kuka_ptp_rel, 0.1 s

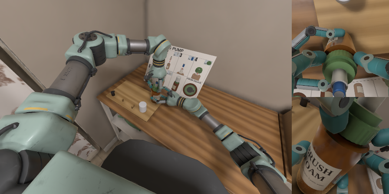R joints 49 16 -64 75 -75 28 -163, 595 127 862, 31 93 -19, 95 -32 0, 53, tips 0 -54 148, 20 15 148, -19 15 148. L joints 99 24 -104 78 -109 98 119, 578 136 931, -1 0 -100, -13 99 0, 46, tips 0 30 147, 27 -15 147, -27 -15 147. Torso joints 333. Base. Head 20 47. Camera 102 28 1367, 64 23 -74, 34 -94 0

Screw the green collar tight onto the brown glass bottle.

R: GRIP(37.8)
L: GRIP(29.7)
L: SET_thumb({thumb_x 0.0, thumb_y -3.1, thumb_z -2.2})
L: SET_index({index_x -4.9, index_y 3.0, index_z -2.7})
L: SET_middle({middle_x 4.2, middle_y 2.1, middle_z -2.7})
